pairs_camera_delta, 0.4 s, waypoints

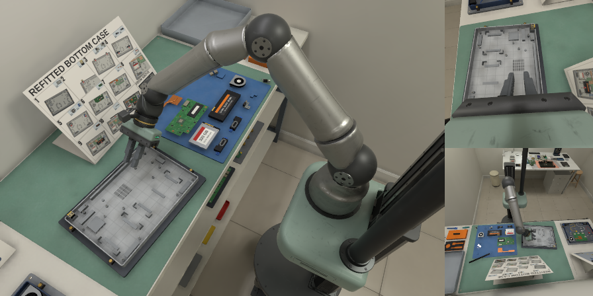R -273 38 941, -38 89 26, -84 -45 31, 20. Base. Camera 891, 1 -58 -82

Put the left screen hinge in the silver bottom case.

position x=+114 y=-84 z=+54 rotation rx=-3.2 ry=-2.4 rz=-0.4 | base forward=+0 left=+0 turn_left=+0.0
